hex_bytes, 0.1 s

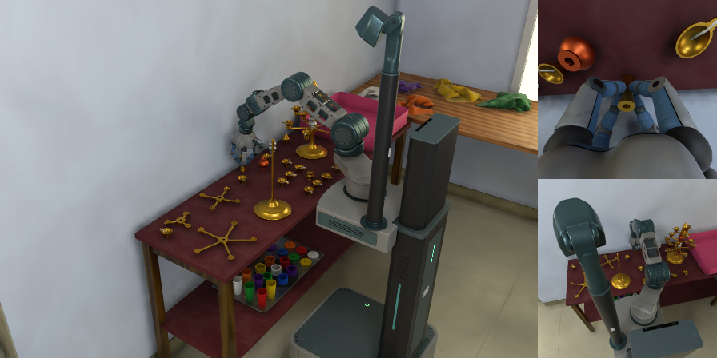R -119 1221 2225, -10 98 16, -99 -10 -7, 15, tips 0 -17 158, 17 0 158, 0 17 158, -18 0 159. Base. Camera 1273, 0 51 86, 100 0 0

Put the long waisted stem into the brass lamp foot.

800800800800800800FFF8008407E87AA8007DF8007AD7E08668007D2800800800
